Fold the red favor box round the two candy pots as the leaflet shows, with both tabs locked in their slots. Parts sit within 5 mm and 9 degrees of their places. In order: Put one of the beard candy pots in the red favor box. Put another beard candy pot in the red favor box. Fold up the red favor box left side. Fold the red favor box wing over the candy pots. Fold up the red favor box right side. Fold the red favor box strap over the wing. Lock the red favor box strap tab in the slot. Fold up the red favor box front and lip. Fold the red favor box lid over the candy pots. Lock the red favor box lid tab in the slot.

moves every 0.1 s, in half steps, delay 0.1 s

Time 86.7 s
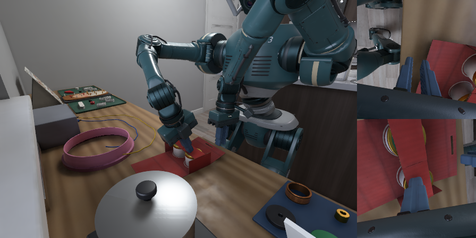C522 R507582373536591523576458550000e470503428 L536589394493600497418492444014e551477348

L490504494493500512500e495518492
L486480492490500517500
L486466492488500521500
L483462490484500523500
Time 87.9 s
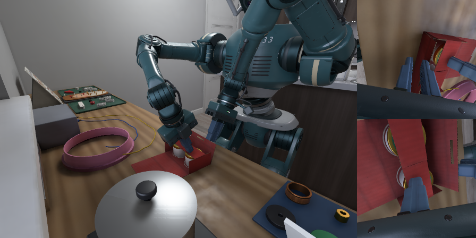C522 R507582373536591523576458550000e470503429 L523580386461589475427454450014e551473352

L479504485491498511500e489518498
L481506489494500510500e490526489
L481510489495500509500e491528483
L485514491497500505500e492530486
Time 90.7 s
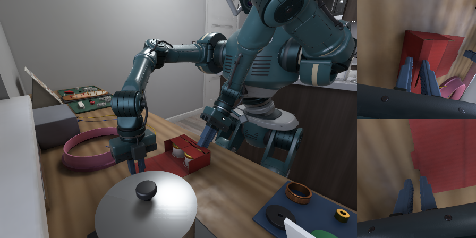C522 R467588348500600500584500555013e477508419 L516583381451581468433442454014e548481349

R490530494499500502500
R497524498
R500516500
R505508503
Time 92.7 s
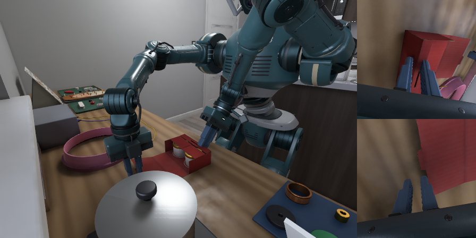C522 R466587347504600502584496554015e479509417 L517583381451581468433442454014e548481349

R497538498501500498500
R512520507504500493500
R522504513506500490500
R519480511510500487500
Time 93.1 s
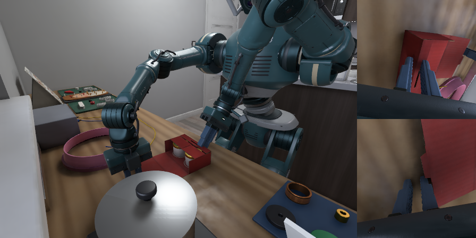C522 R467594348508600504584491554015e481516415 L516583381451581468433442454014e548481349

R514460508513500482500
R517448510512500479500
R522442513512500479511
R526442518511500481500
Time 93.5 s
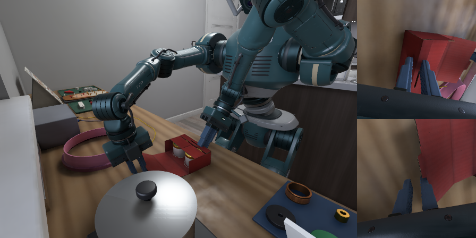C522 R471584350521597513582476552015e483516413 L516583381451581468433442454014e548481349

R535448523511500481526
R549454532514500481500
R562462540514500481521e472466530
R566478542509500485500e466468538
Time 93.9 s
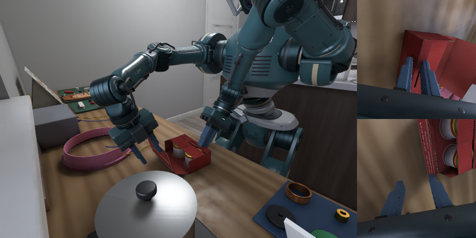C522 R480573356534591522577459550046e481511415 L516583381451581468433442454014e548481349

R565496544506500490519e465484539
R562512540505500491500e472496535
R555524536505500491515
R546534528506500490500
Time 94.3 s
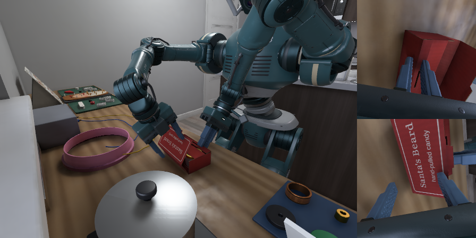C522 R494573365541587526573451548074e474506423 L516583381451581468433442454014e548481349

R538538523506500490494
R525530517
R514516511500500500493
R510506506497500505493
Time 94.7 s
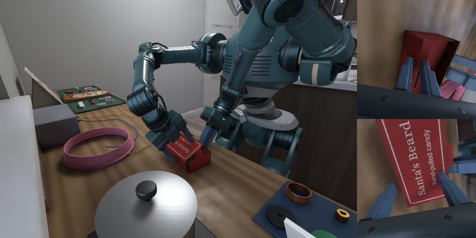C522 R501580370546584529571446546071e472510425 L516583381451581468433442454014e548481349

R510500506496500507500
R507498504497500505493
R502498501499500502500
hold
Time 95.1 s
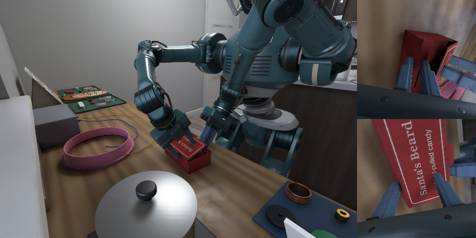C522 R503580371542587527573450547058e471508427 L516583381451581468433442454014e548481349

hold
L507502504501500498504
L514502508
L518502513
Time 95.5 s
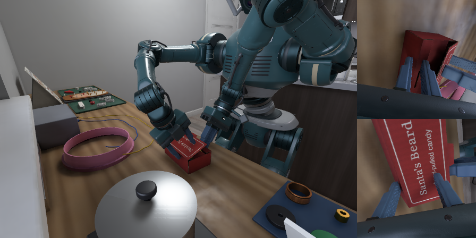C522 R503580371543586527573450547058e471508427 L517583381451581468433442454019e548481349

L519504514501502498496
L518510513
L514518511e491530495
L501526503e494544480
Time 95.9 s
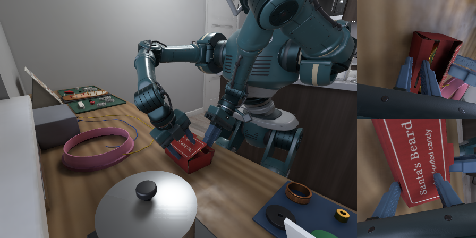C522 R503580371542586527573450547058e471508427 L521583384451581468433442454015e547483350

L489532495502500497495e496538484
L493526496e496524495
L502512501500500500497
L505504503
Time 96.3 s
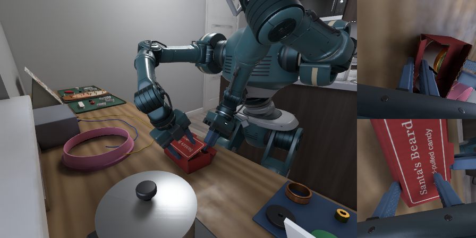C522 R503580371543586527573450547058e471508427 L520588383452582469433443454007e545490348

L503502502501500498497
hold
L502502501500500500520
L502502501
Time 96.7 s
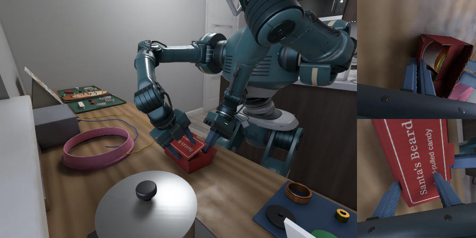C522 R503580371543586527573450547058e471508427 L520589384452582469433443454003e545490348

hold
hold
hold
hold
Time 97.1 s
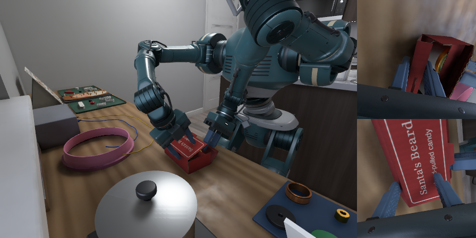C522 R503580371543586527573450547058e471508427 L520589384452582469433442454023e545490348

L502496501501500498500
R500504500498500503500 L514474508503500495500
R502508501495500509500 L522454518506500490514
R503510502494500510500 L514462527508500486500
